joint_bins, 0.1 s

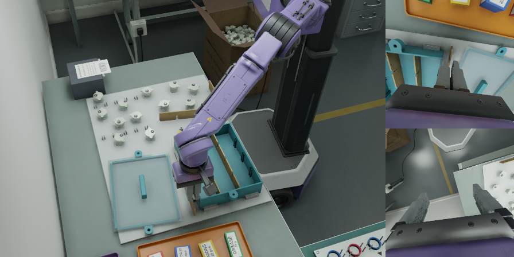R joints 156 28 54 126 -17 -79 90, 330 -75 274, 0 0 -100, 0 100 0, 94. L joints 118 47 -3 49 0 -73 -100, 503 646 79, 0 0 -100, 100 8 0, 8. Torso joints 719. Base. Camera 646 1285 1036, -15 -67 -73, -98 20 1

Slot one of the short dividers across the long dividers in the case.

128 128 128 128 128 128 128 255 123 128 130 126 128 130 126 25 128 128 128 128
